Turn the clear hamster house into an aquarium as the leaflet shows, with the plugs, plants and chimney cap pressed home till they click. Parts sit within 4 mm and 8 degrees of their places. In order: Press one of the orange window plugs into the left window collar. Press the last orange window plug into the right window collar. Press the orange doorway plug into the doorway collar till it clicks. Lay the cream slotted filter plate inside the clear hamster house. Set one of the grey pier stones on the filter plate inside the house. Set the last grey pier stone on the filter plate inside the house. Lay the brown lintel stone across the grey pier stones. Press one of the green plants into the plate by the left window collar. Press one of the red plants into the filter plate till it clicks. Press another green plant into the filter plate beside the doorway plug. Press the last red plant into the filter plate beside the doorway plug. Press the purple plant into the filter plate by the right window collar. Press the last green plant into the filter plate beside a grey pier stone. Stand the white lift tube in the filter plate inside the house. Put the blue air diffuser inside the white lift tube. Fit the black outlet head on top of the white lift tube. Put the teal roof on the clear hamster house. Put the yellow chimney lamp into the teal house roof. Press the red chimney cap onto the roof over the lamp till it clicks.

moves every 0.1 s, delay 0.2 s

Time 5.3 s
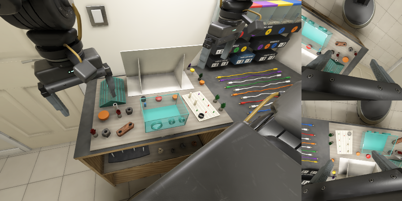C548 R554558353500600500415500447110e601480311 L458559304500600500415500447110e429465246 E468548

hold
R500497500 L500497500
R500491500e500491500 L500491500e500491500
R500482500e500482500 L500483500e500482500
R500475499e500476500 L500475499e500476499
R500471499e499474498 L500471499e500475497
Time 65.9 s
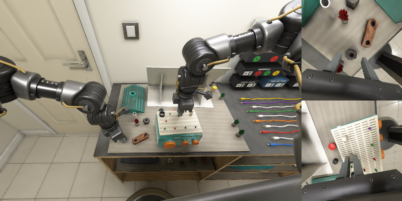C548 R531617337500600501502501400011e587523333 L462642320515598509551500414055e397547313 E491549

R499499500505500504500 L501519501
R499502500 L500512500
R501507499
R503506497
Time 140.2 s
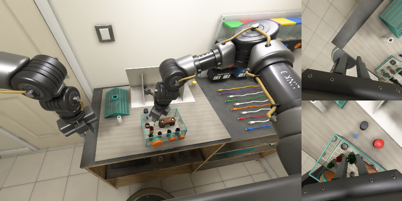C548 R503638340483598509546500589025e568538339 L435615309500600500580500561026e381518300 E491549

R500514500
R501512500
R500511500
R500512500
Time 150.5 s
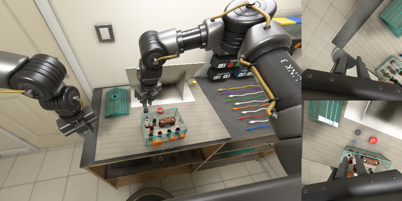C548 R493616351497600502587502550021e551526337 L435615310500600500579500561026e381519300 E491549

R501558503
R502546500
R501529499
hold
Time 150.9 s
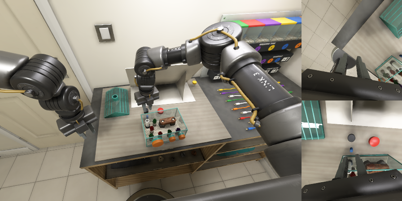C548 R493638354500600499591500541021e545542338 L435615309500600500580500561026e381519300 E491549

hold
R500500500
hold
R500501500500500500508
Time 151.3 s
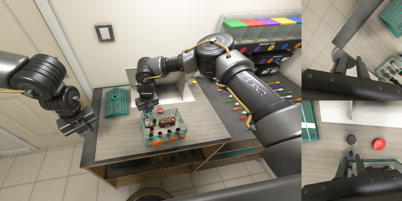C548 R493641354500600500591500541021e545544338 L435615309500600500579500561026e381519300 E491549

R499506499
R498511499
R499515500
R500515500
R500510500
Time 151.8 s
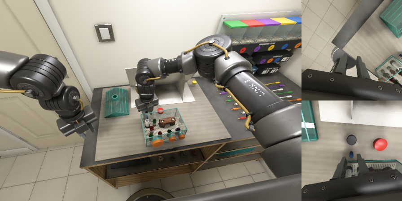C548 R492645353500600500591500541029e544547338 L435615309500600500579500561026e381519300 E491549

hold
hold
hold
R500500500500500500471
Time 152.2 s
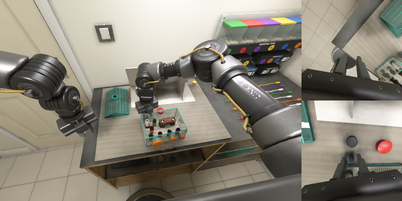C548 R492648353500600500591500541029e544549338 L435615309500600500579500561026e381519300 E491549

hold
hold
hold
hold
hold
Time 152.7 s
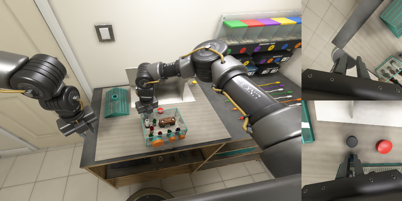C548 R492648354500600500591500541011e544549338 L435615309500600500579500561026e381519300 E491549

R500494500
R500483500
R501468500
R501456500
R500449496e507463499
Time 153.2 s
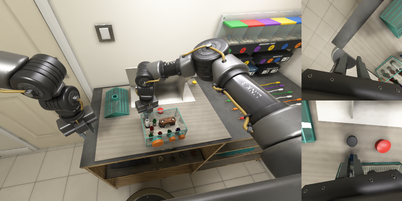C548 R492642353500600500591500541011e545545338 L435615309500600500579500561026e381519300 E491549

R500448489499499500500e506461497
R500456478500497500500e507465496
R501469466500496500500e506469495
R501485465500496500500e503479496
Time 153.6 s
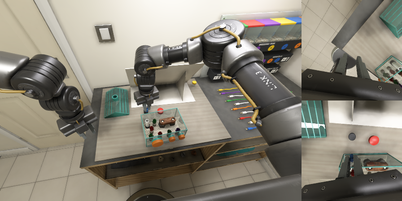C548 R492624351499600500591500542011e548531337 L435615309500600500579500561026e381519300 E491549

R501502475499497499500e497492498
R500510487e498505501
Re499505501
R500503499
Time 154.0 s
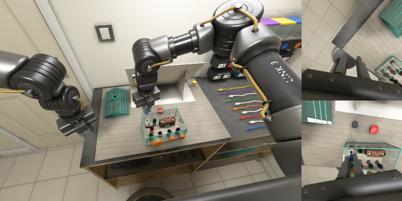C548 R493620339500600500588500547011e548526337 L435615310500600500579500561026e381519300 E491549

hold
hold
hold
hold
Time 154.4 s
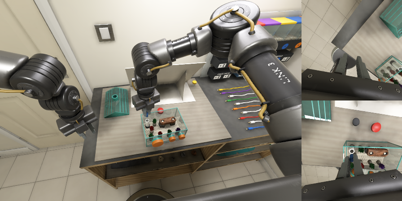C548 R493621339500600500589500547011e548526337 L435615309500600500580500561026e381519300 E491549

R500511500
R501522500
R501526500
R500522500
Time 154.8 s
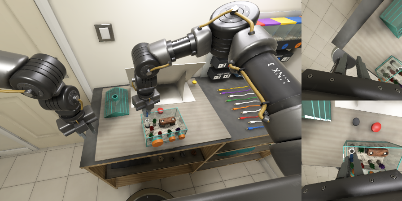C548 R493625339500600500588500547011e548529337 L435615309500600500579500561026e381519300 E491549

R500516500
R500511500
R500509500
R500508500
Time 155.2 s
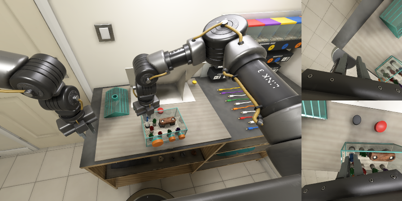C548 R493632339500600500588500547011e547535338 L435615309500600500579500561026e381519300 E491549

hold
hold
R500500499
hold
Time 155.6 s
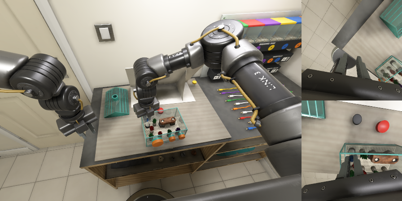C548 R493634339500600500588500547011e546536338 L435615309500600500579500561026e381519300 E491549

hold
R500500500500500500510
R500500500500500500505
hold
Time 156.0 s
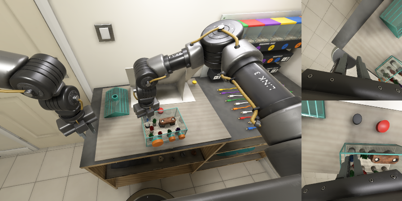C548 R493634339500600500589500547016e546536338 L435615309500600500579500561026e381519300 E491549

hold
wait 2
R500491500
R500477500
R500463506501499501500
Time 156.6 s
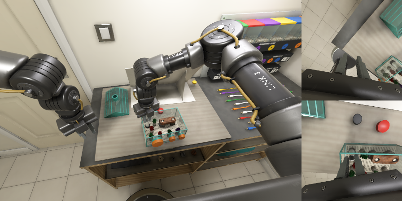C548 R493634339500600500588500547016e546536338 L435615309500600500579500561026e381519300 E491549

R500457516503496502500
R499473529504493503500e508478497
R498505541506491505500e505501501
R497535545507490505500
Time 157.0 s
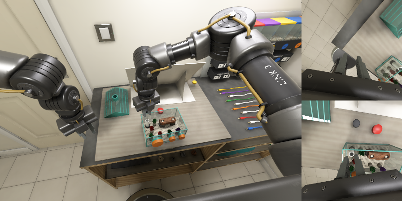C548 R492620343498600503587500550016e550526337 L435615309500600500579500561026e381519300 E491549

R498551541507491505500
R498550532506493504500
R499540522505495503500
R499525513504497502500
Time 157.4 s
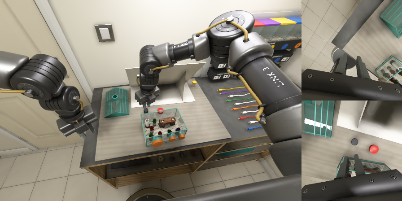C548 R492633359491599510580501560016e550537338 L435615309500600500579500561026e381519300 E491549

hold
R500504501501499500500
hold
hold
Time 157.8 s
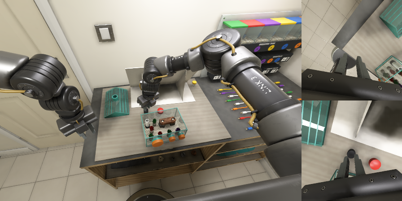C548 R491642364489598514577500563016e550542339 L435615309500600500580500561026e381519300 E491549

R500502500500500500527
R499506500
R498510501
R498514501
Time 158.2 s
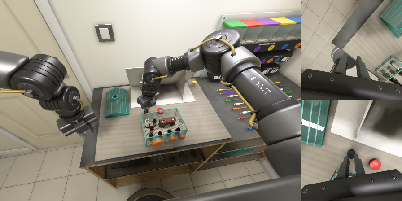C548 R491643364489598514577500564017e549543339 L435615309500600500579500561026e381519300 E491549

R499517500
R500518500
R501512500
hold
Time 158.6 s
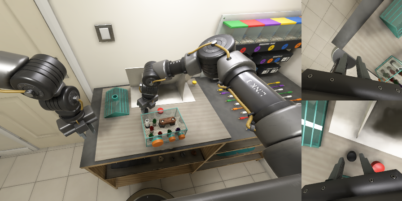C548 R491648364489598513577500564043e548548339 L435615309500600500579500561026e381519300 E491549

R500500500
hold
hold
R500500500500500500460 L500500500500500500526
R500500500500500500460
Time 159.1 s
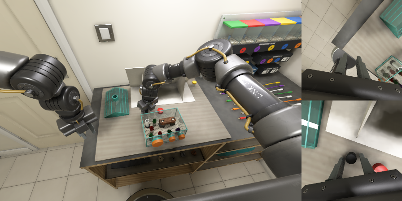C548 R491651364489598514577500564043e547549339 L435615309500600500579500561026e381519300 E491549

R500500500500500500460
R500499500500500500465
hold
hold
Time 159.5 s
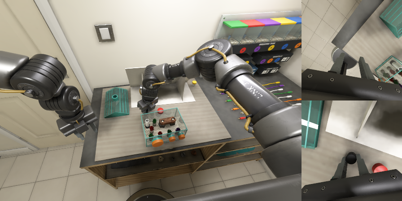C548 R491651364489598514577500564026e547549339 L435615309500600500579500561052e381519300 E491549

R500494500 L501501507
R500482500 L502504520501500501500
R501467499 L504508536503500502500
R502455496500499500500 L506512550504500503500
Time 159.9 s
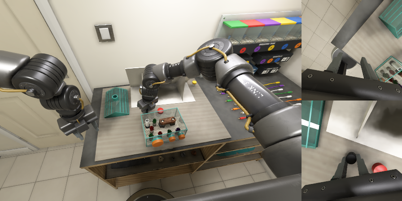C548 R491648364489598514577500564026e548547339 L435616313500600500580500561052e382520301 E491549

R502449490500497500500e509460498 L507513558504501503500
R504448481499495500500e512457496 L508514562504501503500
R506454469499492500500 L507513563505501503500e532510518
R507462460499490500500 L507513563505501503500e535511518
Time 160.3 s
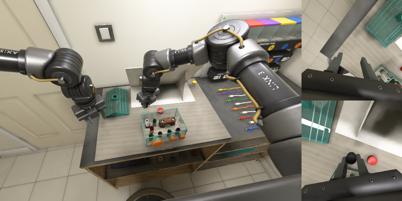C548 R492626359488598513574500567026e552532338 L438621337495600505580501560052e391524308 E491549

R509476453500488499500 L507513563506501503500e537512517
R510494451500487499500 L508514562505500503500
R508508459499489500500 L507514561505500503500
R504517474499493500500 L507513561505500503500
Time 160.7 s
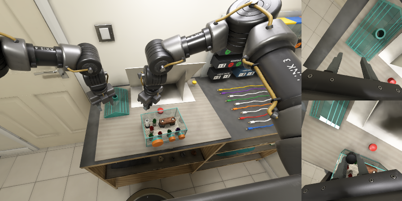C548 R495619341487598512562499578026e558522337 L441627362491599511580500560052e406529315 E491549

R502516488 L506511554505501503500
L505508541504501502500
R500502499 L503505524
L501502511502500501500
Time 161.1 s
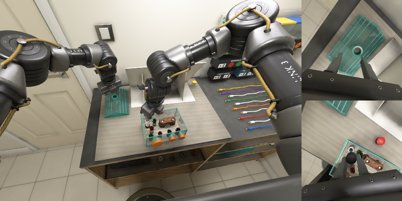C548 R496624336486598511559500581026e558526337 L443631381488598515581500559052e423538319 E491549

hold
hold
hold
R497506502503500505500 L500508500
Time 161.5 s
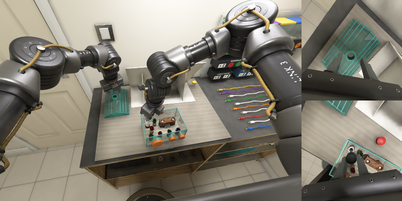C548 R496624336486598511559500581026e558526337 L443631383488598517581500559052e427540320 E491549

R495513503506500510500 L500515499
R497517503508500513500 L500519499
R499516502508500513500 L500516500
R501513501506500510500 L500510500e499512500
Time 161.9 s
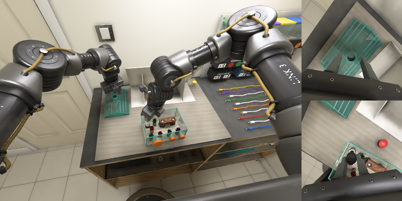C548 R495628337476596517559501581026e563531338 L443636382488598517581500559052e427543320 E491549

R501509500504500506500 Le498507501
R500506499502500503500
R498504499
R499504500
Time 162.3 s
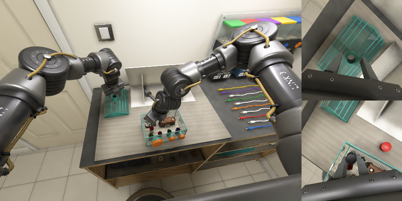C548 R495631337467591523559501581026e570538339 L443638382488598517581500559052e427546320 E491549

R499503501 L500500500
R498501501
R497500501
R497500501
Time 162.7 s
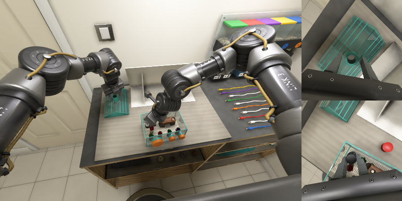C548 R494633338466591523559502581026e569539339 L443638382488598517581500559052e427546320 E491549

R497500502
R498501501
R499502501499500498500
R500503500497500495500
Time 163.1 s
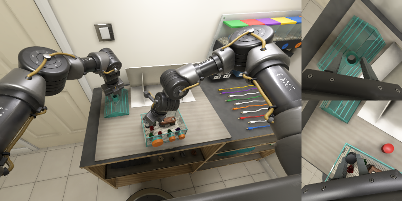C548 R493633338467591523559501581026e568540339 L443638382488598517581500559052e427546320 E491549

R500502500495500493500
R500502499494500491500
R500502500494500490500
R500502500494500490500
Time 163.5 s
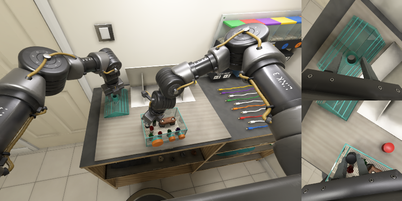C548 R493634338474595517559501581026e563538339 L443638382488598517581500559052e427546320 E491549

R501502500495500491500
R501501500497500494500
hold
hold
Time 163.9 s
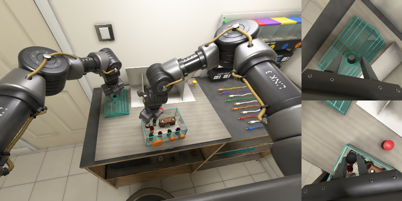C548 R493635338486598510559500581026e556536339 L443638382488598517581500559052e427546320 E491549

hold
R500500499500500501510 L500500500500500500460
R500500499500500500504 L500500500500500500460
R500500500500500500500 L500500500500500500460
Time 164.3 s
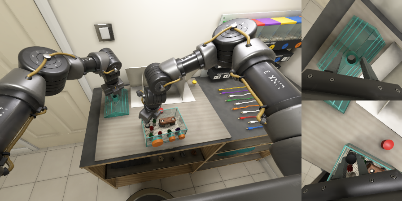C548 R493635338486598510559500581027e555536339 L443638382488598517581500559041e427546320 E491549

L500500500500500500465
hold
hold
R500492500e499490499 L500492500
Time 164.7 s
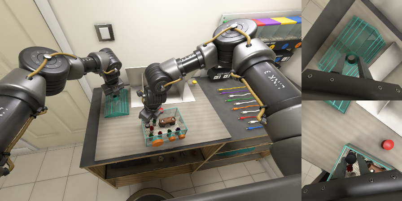C548 R493635338486598510559500581030e555536339 L443638382488598517581500559034e427546320 E491549

R500478500 L500479500
R506463504 L500463496
R517454509501501501500 L501452489
R531457516502503502500 L505454476
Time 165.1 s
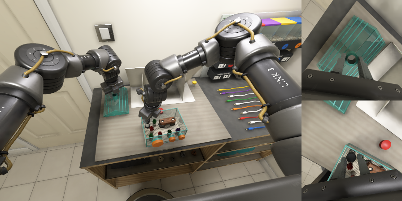C548 R495626339486598511559500581030e557530338 L443630381488598517581500559034e426541319 E491549

R545472524504504503500 L510468458500501500500
R553488529504504503500 L519482449499507500500
R556498532504504504500e562502488 L530486451497516499500
R556503533504504504500 L542483459496524499500e504479496
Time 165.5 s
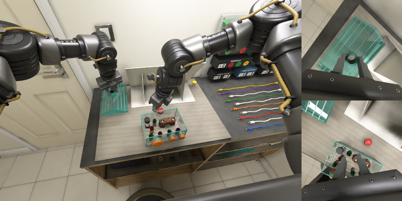C548 R510616348483597515562499578030e577522335 L446618369488598518583500556034e414528317 E491549

R557506532504505504500 L550480467496531500500e516477497
R557508530504505504500 L555478473497535500500
R557510531505504504500 L557480475498537499500
R555512531505504504500 L556484475499537499500
